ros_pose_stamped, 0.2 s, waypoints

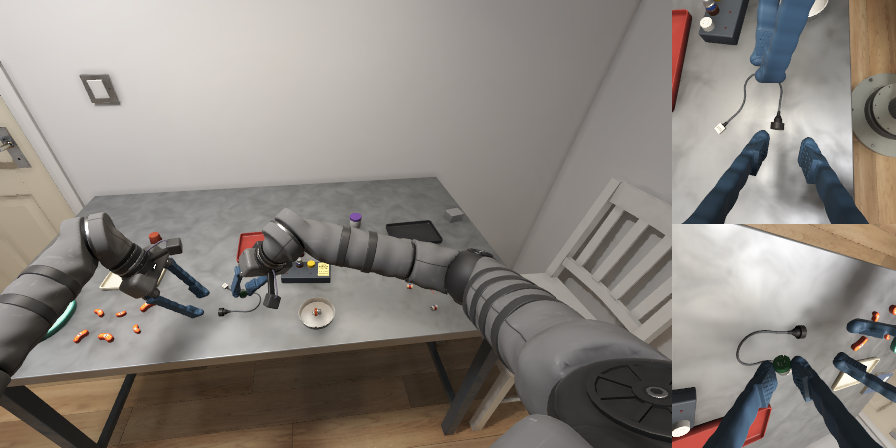R 632 -106 80, 45 36 -82, -1 92 39, 17. L 650 -4 76, -10 -47 -88, -87 47 -16, 34. Camera 95 -44 641, 69 -41 -60, -51 -86 0
right_pose: {position: {x: 0.6324, y: -0.1061, z: 0.0802}, orientation: {x: 0.040, y: 0.953, z: 0.197, w: 0.228}}
right_gripper: {position: 0.0172}
left_pose: {position: {x: 0.6503, y: -0.0043, z: 0.0759}, orientation: {x: 0.479, y: -0.842, z: 0.185, w: 0.162}}
left_gripper: {position: 0.0338}

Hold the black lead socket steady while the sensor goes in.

right_pose: {position: {x: 0.6215, y: -0.1028, z: 0.1108}, orientation: {x: 0.304, y: 0.866, z: 0.380, w: 0.114}}
right_gripper: {position: 0.0092}
left_pose: {position: {x: 0.6488, y: -0.0148, z: 0.0743}, orientation: {x: 0.479, y: -0.843, z: 0.185, w: 0.162}}
